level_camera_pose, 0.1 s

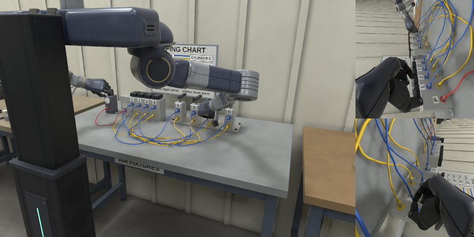R 160 434 1262, 31 64 70, -91 0 41, 0, tips 18 38 106, 19 51 107, 7 44 70, -10 40 62, -21 40 56. L -380 353 1386, 43 63 65, -89 21 40, 12, tips 17 -28 107, 18 -66 108, 6 -44 74, -10 -40 66, -22 -39 59. Base. Camera 1366, 0 33 94, 100 0 0
R540608566531564570409500541000t500500500i500500500m500500500r500500500l500500500 L405588597543563565411521540012t500500500i500500500m500500500r500500500l500500500 B500500500

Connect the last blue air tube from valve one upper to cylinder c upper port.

R542608568531564570409500541000t503522487i505481486m500500497r500500497l500500499 L405588597543563564411521540012t500501500
